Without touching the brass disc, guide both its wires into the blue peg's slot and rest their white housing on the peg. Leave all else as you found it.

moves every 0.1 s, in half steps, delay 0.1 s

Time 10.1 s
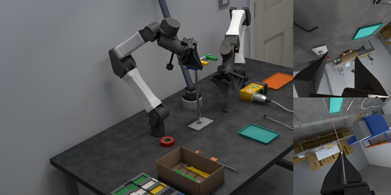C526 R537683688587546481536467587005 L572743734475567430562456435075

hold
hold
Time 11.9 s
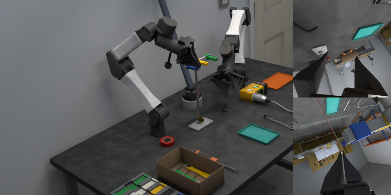C526 R536682691588545482536464586005 L572743734475567430562456435075

hold
hold
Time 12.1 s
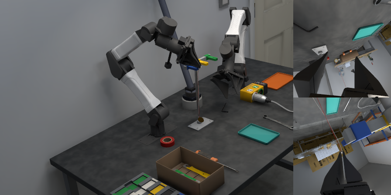C526 R536682691588545482536464586005 L572743734475567430562456435075

hold
hold
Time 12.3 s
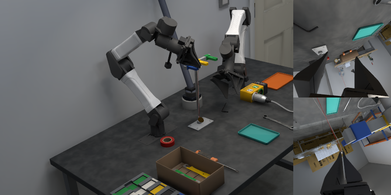C526 R536682691588545482536464586005 L572743734475567430562456435075

R502510508502496504500
R505512513503492505500
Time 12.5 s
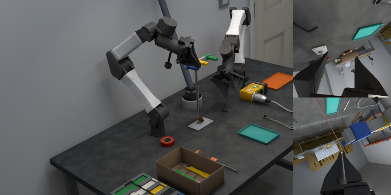C526 R536682691588545482536464586005 L572743734475567430562456435075

R505512518503490505500
R504514516503492505500
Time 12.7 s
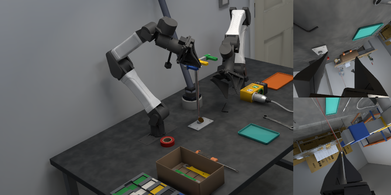C526 R536683692588545485534464587005 L572743734475567430562456435075

R501510511502494504500
R498510505501496502500
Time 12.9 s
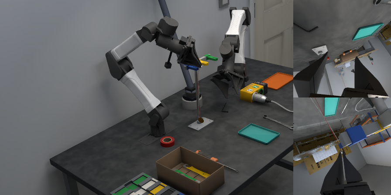C526 R537683693588546487532464588005 L572743734475567430562456435075

R497508504
hold
